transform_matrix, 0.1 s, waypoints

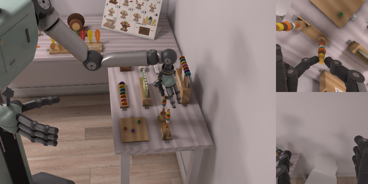R 476 -345 651, 89 43 -18, 44 -90 2, 126, tips 0 -75 145, 23 74 147, 0 74 147, -23 74 147. L 638 390 186, 0 0 -100, -86 52 0, 10, tips 0 14 144, 23 -88 141, 0 -14 147, -23 -78 145. Base. Camera 899 -936 1334, -22 73 -64, 95 31 3
right matrix: 0.153 0.439 0.885 0.476 0.096 -0.898 0.429 -0.345 0.984 0.019 -0.179 0.651; gripper: 0.126; thumb: 0.000 -0.075 0.145; index: 0.023 0.074 0.147; middle: 0.000 0.074 0.147; ring: -0.023 0.074 0.147
left matrix: -0.518 -0.855 -0.001 0.638 -0.855 0.518 0.002 0.390 -0.001 0.002 -1.000 0.186; gripper: 0.010; thumb: 0.000 0.014 0.144; index: 0.023 -0.088 0.141; middle: 0.000 -0.014 0.147; ring: -0.023 -0.078 0.145
base: 0.000 0.000 0.000

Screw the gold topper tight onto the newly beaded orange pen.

right matrix: 0.152 0.439 0.885 0.477 0.097 -0.898 0.429 -0.345 0.984 0.020 -0.179 0.651
left matrix: -0.512 -0.859 -0.002 0.639 -0.859 0.512 0.002 0.390 -0.001 0.002 -1.000 0.185; gripper: 0.018; thumb: 0.000 0.020 0.144; index: 0.023 -0.090 0.140; middle: 0.000 -0.019 0.146; ring: -0.023 -0.081 0.144
